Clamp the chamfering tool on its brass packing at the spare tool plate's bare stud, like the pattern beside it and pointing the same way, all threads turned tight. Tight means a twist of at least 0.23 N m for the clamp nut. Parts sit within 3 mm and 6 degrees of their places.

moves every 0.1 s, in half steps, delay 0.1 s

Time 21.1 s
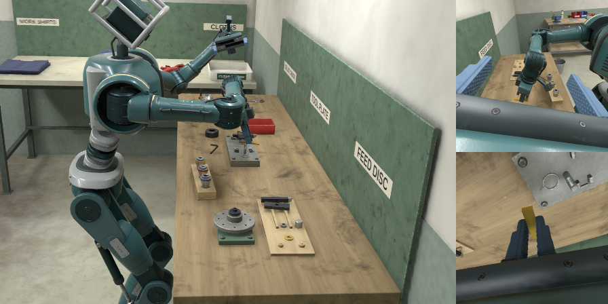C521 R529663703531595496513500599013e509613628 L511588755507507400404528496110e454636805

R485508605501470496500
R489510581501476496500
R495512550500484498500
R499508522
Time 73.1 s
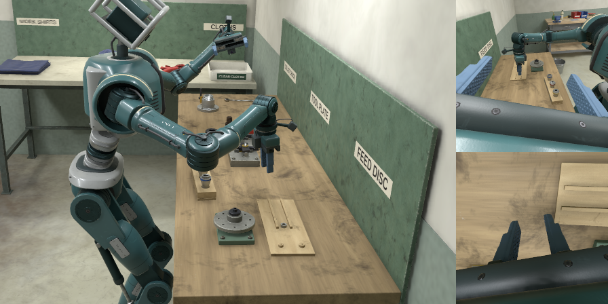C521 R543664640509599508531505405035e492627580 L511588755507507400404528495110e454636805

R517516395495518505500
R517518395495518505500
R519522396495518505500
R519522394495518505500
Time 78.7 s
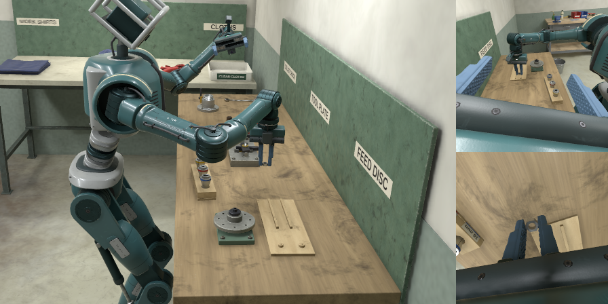C521 R540662650500600500600500498018e498623589 L511588755507507400404528496110e454636805

R491496551500462500500e518478531
R491498551500462500500e517494537
R490500553500462500500e515498536
R490498555500460500500
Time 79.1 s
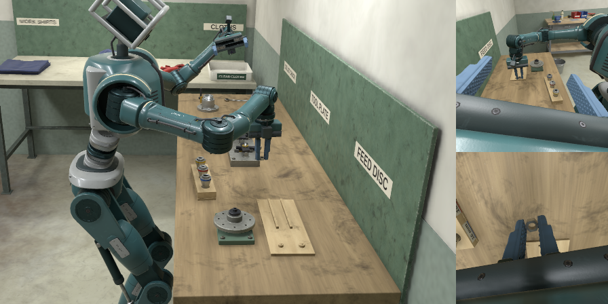C521 R538662661500600500596500526018e502620596 L511588755507507400404528496110e454636805

R490498553500462500500
R491500551500462500500
R490502553500460500500
R490502553500462500500
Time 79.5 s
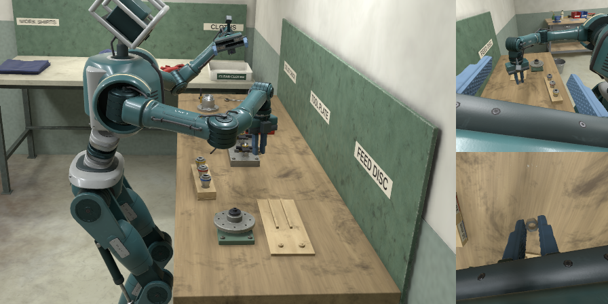C521 R536662672500600500585500552018e505619604 L511588755507507400404528496110e454636805

R490502553500462500500
R490504553500462500500
R490504553500460500500
R490504553502460500500
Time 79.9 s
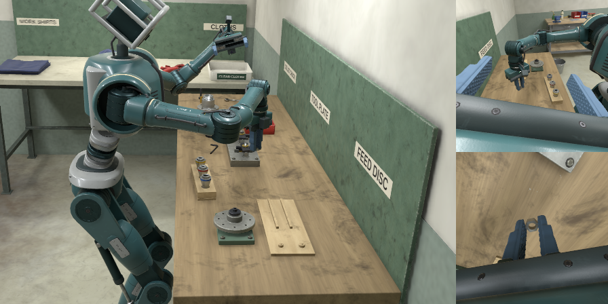C521 R534662683500600500567500574018e507618614 L511588755507507400404528496110e454636805

R490504553502462500500
R488506553500462500500
R488506555500460500500
R490506553500460500500
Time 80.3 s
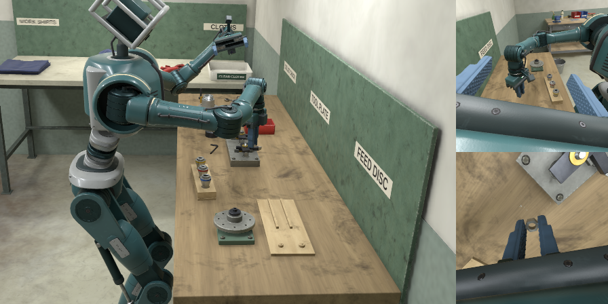C521 R532663694500600500544500590018e508618623 L511588755507507400404528496110e454636805

R490504553500462500500
R490504553500462500500
R490504553500462500500
R490506553500462500500
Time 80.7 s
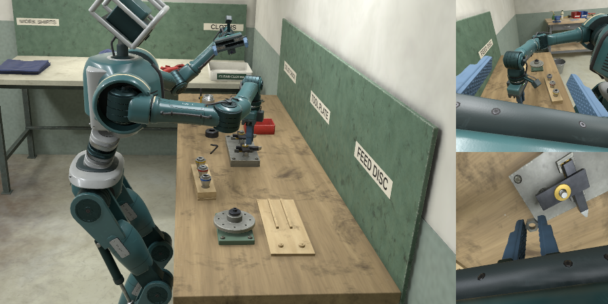C521 R529664705500600500517500598018e508617633 L511588755507507400404528496110e454636805

R491506551500462498500
R492510543500468498500
R493514533500474500500
R495512518
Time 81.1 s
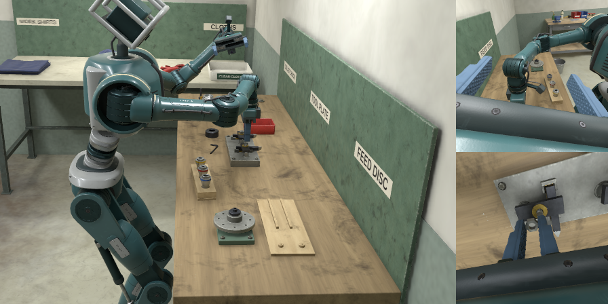C521 R528666715500600500491500600018e506616643 L511588755507507400404528496110e454636805

hold
hold
R500498500500498500500
hold
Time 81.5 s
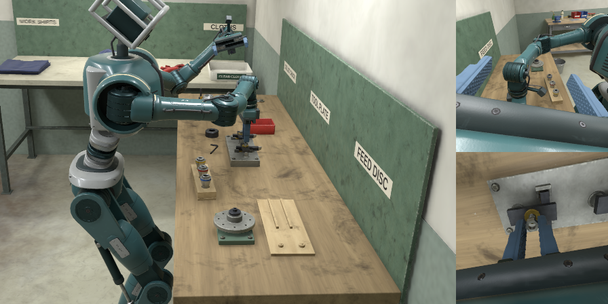C521 R527667718500600500485500599018e506617646 L511588755507507400404528496110e454636805

R500500500500500500500
hold
R500506500
R498508500
R498512500
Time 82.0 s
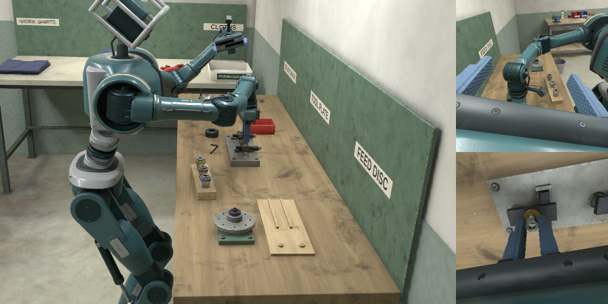C521 R527668718500600500485500599018e506617646 L511588755507507400404528496110e454636805

R500510500
R500510500
R500508500
R500506500
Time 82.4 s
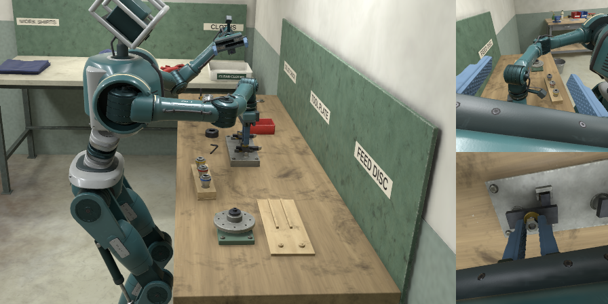C521 R527670718500600500485500599018e505618646 L511588755507507400404528496110e454636805

hold
hold
R500500502500544500500
R500500502500590500500
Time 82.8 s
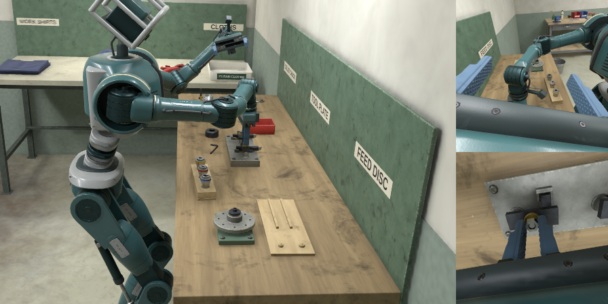C521 R527670718500600500487500599018e505619646 L511588755507507400404528496110e454636805

R500500500500612498500e498512500
R500500500500614498500
R500500500502614498500
R500500500502612498500
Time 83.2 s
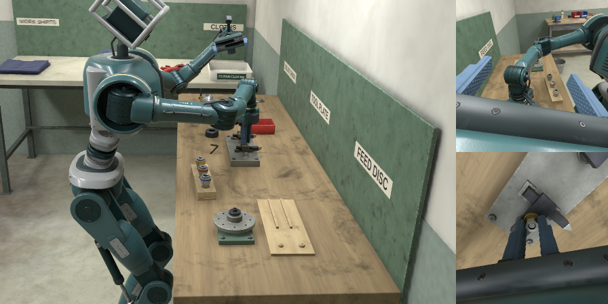C521 R527670718500600500561500579018e505620646 L511588755507507400404528495110e454636805

R500500500502612498500
R500500500502614500500
R500500500502614498500e498516502
R498500500500612498500
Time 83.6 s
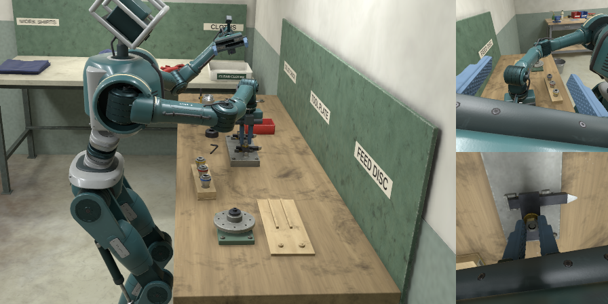C521 R527670718500600500599500511018e505622646 L511588755507507400404528495110e454636805

R498500500500612500500
R498502500500614500500
R498502500500612500500
R498502500500614500500
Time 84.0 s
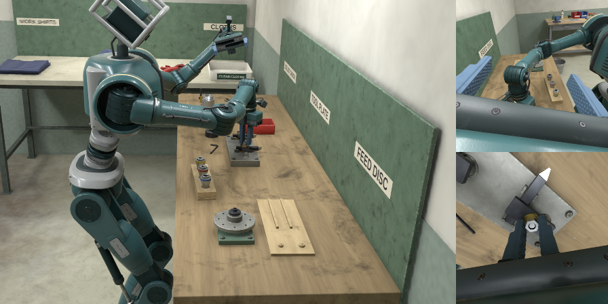C521 R527670718500600500577500436018e504624647 L511588755507507400404528496110e454636805

R498502500500612500500
R498502500500614498500e493520503
R498502500500614498500e498510502
R498502500500614500500
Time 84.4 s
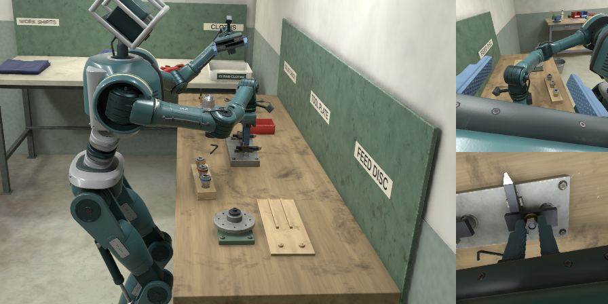C521 R527670718501600500507500400018e503627647 L511588755507507400404528496110e454636805

R496502501502614500500e502498500
R496502501502612500500
R498502502502614500500e502494498
R498502502502612500500
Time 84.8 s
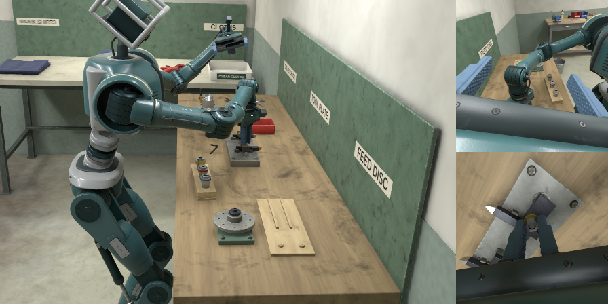C521 R527670718500600500433500426018e503627647 L511588755507507400404528496110e454636805

R498502502502614500500
R498502502502606500510
R498502502500570500507
hold
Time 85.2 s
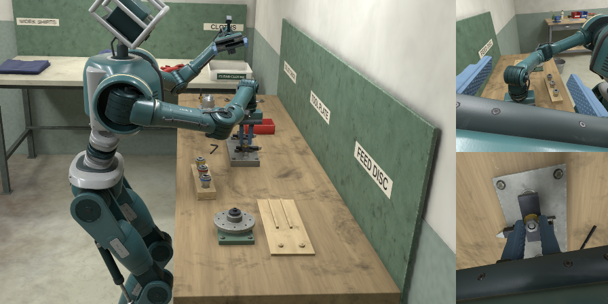C521 R527671718500600500400500493025e503628648 L511588755507507400404528496110e454636805

hold
R500500500502492500500
R500500500500454500500
R500500500500412500500
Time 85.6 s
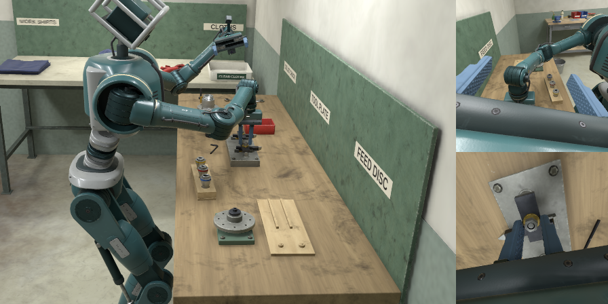C521 R527671718500600500400500493025e503628648 L511588755507507400404528496110e454636805

R502498500500390500500
R500498500500386500500
R500500500500386500500
R500500500500384500500
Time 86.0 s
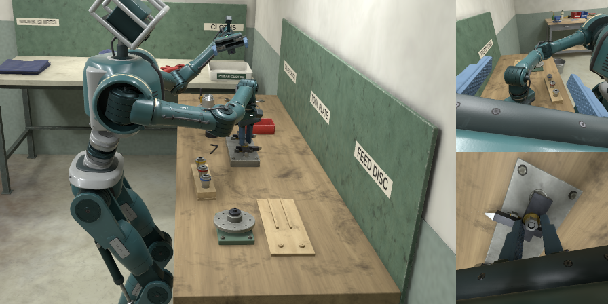C521 R527671718500600500434500425025e504626647 L511588755507507400404528496110e454636805

R500500498500386502500
R502500500500386500500
R502498500500386500500
R500500500498384500500
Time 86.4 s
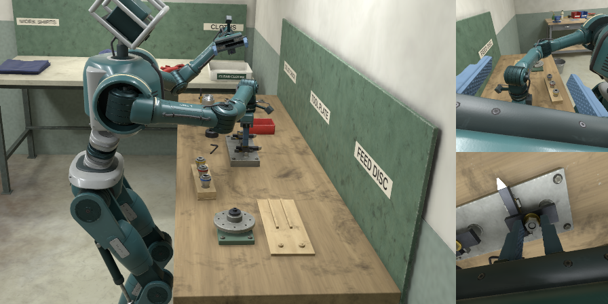C521 R527671718500600500508500400025e505623646 L511588755507507400404528496110e454636805

R500500500498382500500e500496500
R500500500500382500500
R498500500500386502500
R500500500500386502500
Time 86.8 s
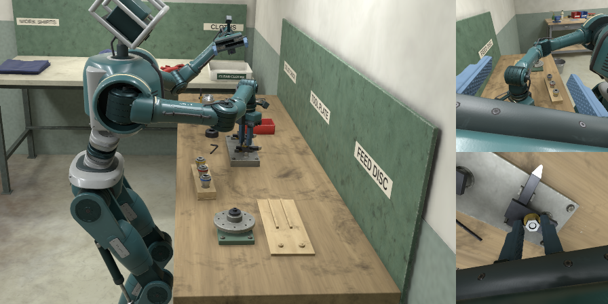C521 R527671718500600500579500439025e505621646 L511588755507507400404528495110e454636805

R500500502500384500500
R500500500500386500500
R500498500498384500500
R502498500498384500500
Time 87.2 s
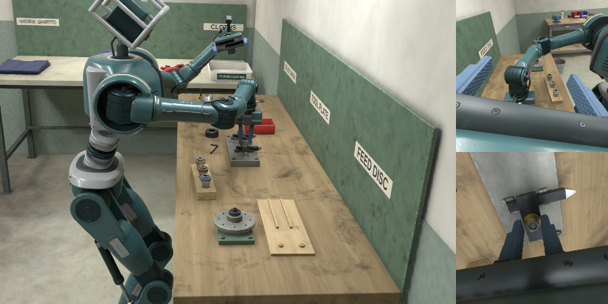C521 R527671718500600500599500516025e505619646 L511588755507507400404528496110e454636805

R500500500500384502500
R500500500500384502500
R500500500500384500500
R500500500500384500500e500500498
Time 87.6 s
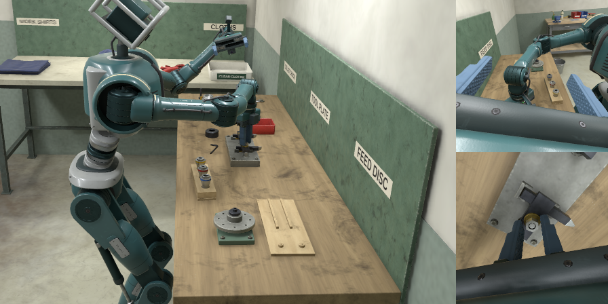C521 R527670718500600500555500584025e506617646 L511588755507507400404528496110e454636805

R500500500498386500500
R500500500498386502500
R500498500500384502500
R500500500500384502500
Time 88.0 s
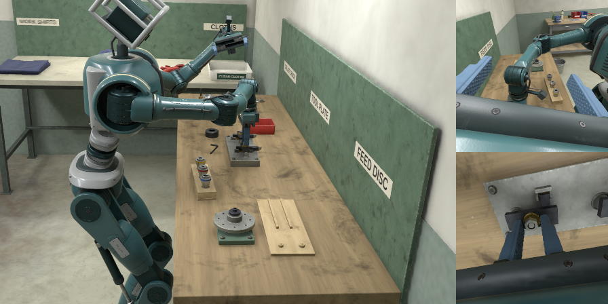C521 R527670718500600500477500597025e506617646 L511588755507507400404528496110e454636805

R500500500500384500500
R500500500500390500500
R500500500500430500500
hold
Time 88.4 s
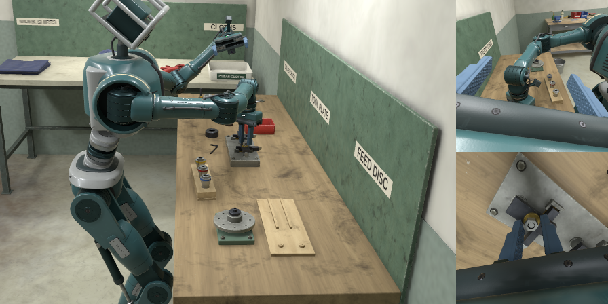C521 R527670718500600500415500552025e506615645 L511588755507507400404528495110e454636805

R500500500500496500500
hold
R500500500500500500482
hold
hold
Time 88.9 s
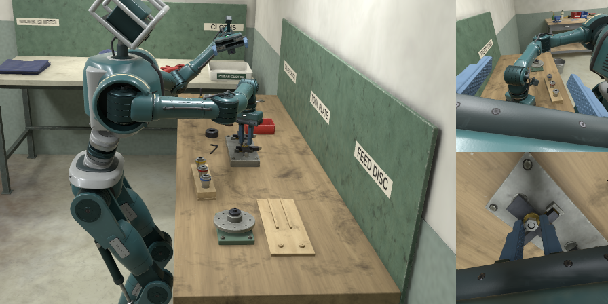C521 R527670718500600500412500548019e506615645 L511588755507507400404528496110e454636805

hold
R500500500500508500500
R500500500500546500500
R500500500500588500500
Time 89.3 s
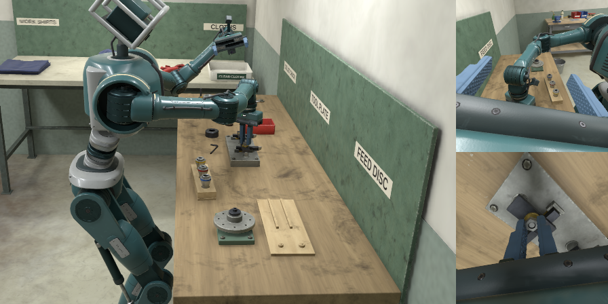C521 R527670718500600500415500552016e506615645 L511588755507507400404528496110e454636805

R498500500500610500500
R498500500500614498500e500510502
R498500500500614498500
R498500502500616500500
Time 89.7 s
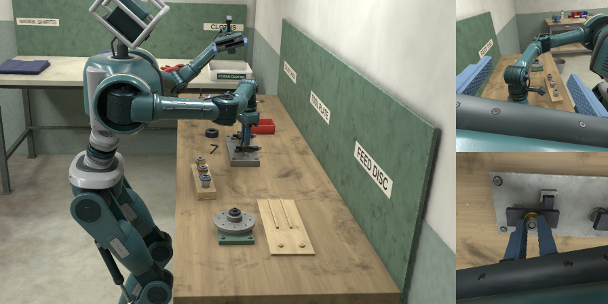C521 R527670718500600500476500597016e506616646 L511588755507507400404528496110e454636805

R498500502502614500500
R498500502502614498500
R498500502502616500500
R498500502502614500500
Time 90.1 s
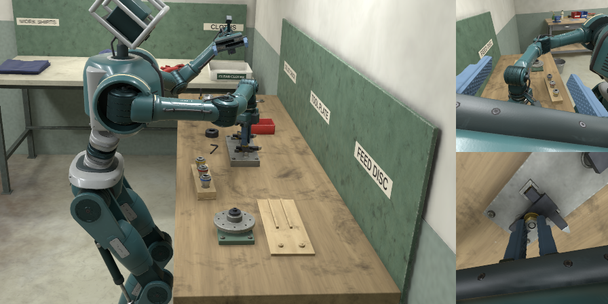C521 R527671718500600500554500584016e506617646 L511588755507507400404528496110e454636805

R498500502502616498500
R498500502502616498500
R498500502502616498500e498514498
R500500502502614500500
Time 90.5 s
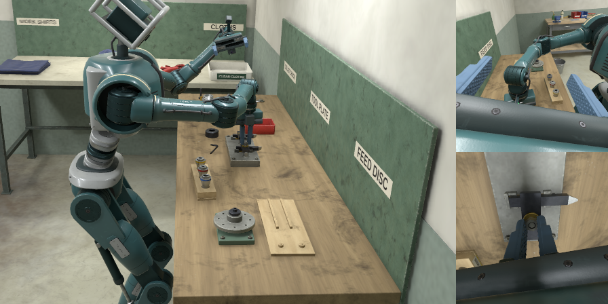C521 R527671718500600500599500517016e505618646 L511588755507507400404528496110e454636805

R500500502502614500500
R500500502500614498500
R500500502500616498500
R500502502500616498500
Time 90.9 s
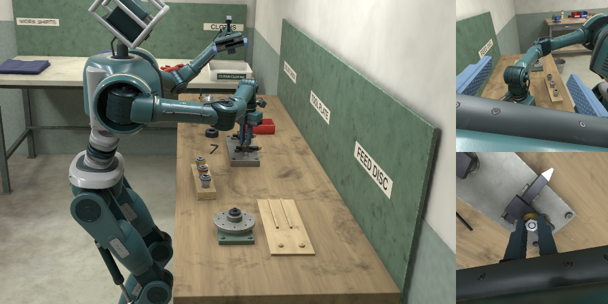C521 R527671718500600500580500440016e505620646 L511588755507507400404528496110e454636805

R500502502500614498500
R500502502500616498500
R500502502500616498500
R500502500500614498500e496518499
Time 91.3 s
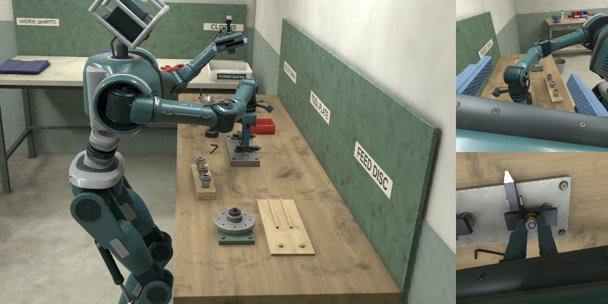C521 R527671718499600500510500400016e505622646 L511588755507507400404528496110e454636805

R500502500500614498500
R500502500500616498500
R498502500500616498500
R498502500500614500500
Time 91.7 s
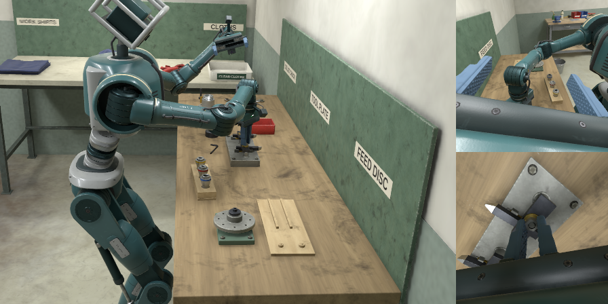C521 R527671718500600500434500425016e504625647 L511588755507507400404528496110e454636805

R498502500502616500500
R498502500502608500510
R498502500500572500509
hold
